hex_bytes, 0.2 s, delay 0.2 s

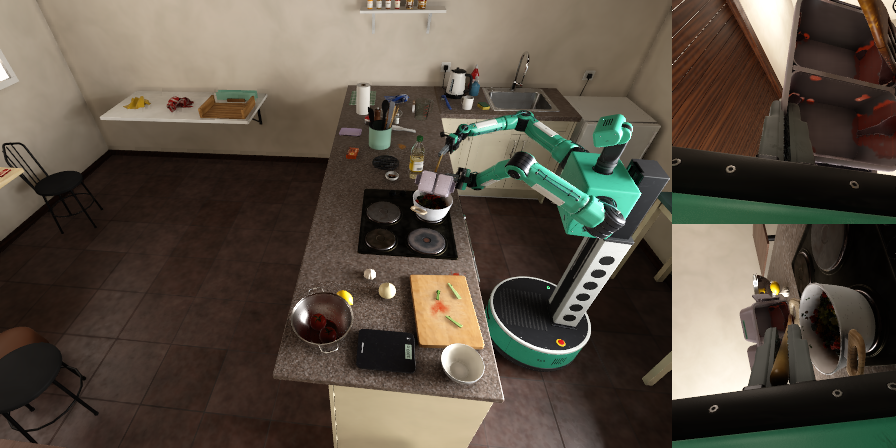R 558 1050 1798, -69 29 -66, 12 95 30, 8. L 542 1046 1572, -89 -38 -25, -23 86 -46, 2. Base. Camera 1305, -2 65 76, 100 3 0

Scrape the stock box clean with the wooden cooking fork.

8668767E98FB80286EFEF7FD802802800800800FFF800800800
